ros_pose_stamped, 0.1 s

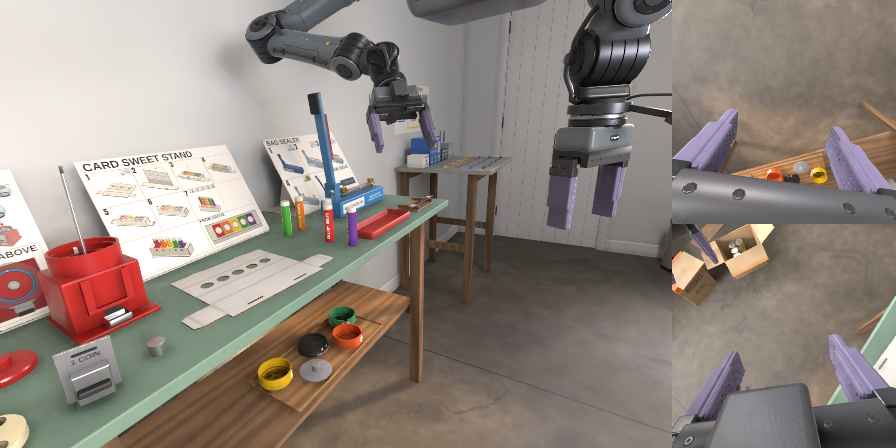R 290 -2 1122, 39 52 -76, 80 -60 0, 94. L 289 299 1022, 0 0 -100, 94 -35 0, 94. Base. Camera 884 391 1176, -67 -68 -29, -70 72 -6
right_pose: {position: {x: 0.2905, y: -0.0019, z: 1.1224}, orientation: {x: -0.840, y: -0.420, z: -0.306, w: 0.154}}
right_gripper: {position: 0.0940}
left_pose: {position: {x: 0.2886, y: 0.2991, z: 1.0221}, orientation: {x: -0.821, y: -0.571, z: -0.001, w: 0.000}}
left_gripper: {position: 0.0940}
base: {forward: 0.0000, left: 0.0000, turn_left: 0.000}

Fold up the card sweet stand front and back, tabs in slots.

right_pose: {position: {x: 0.2908, y: -0.0024, z: 1.1224}, orientation: {x: -0.840, y: -0.420, z: -0.306, w: 0.154}}
left_pose: {position: {x: 0.2890, y: 0.2985, z: 1.0221}, orientation: {x: -0.821, y: -0.571, z: -0.001, w: 0.000}}
base: {forward: 0.0146, left: 0.0085, turn_left: -0.093}
